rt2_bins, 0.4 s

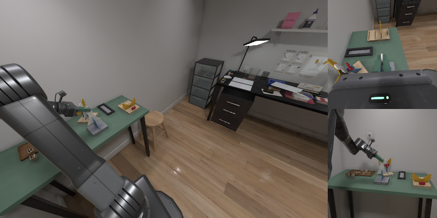R 637 -12 983, 18 -80 -58, -98 -22 -1, 4. Base. Camera -101 -53 1425, 61 -49 -62, -62 -78 0

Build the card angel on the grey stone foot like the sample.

0 128 128 120 128 128 128 255 128 128 128
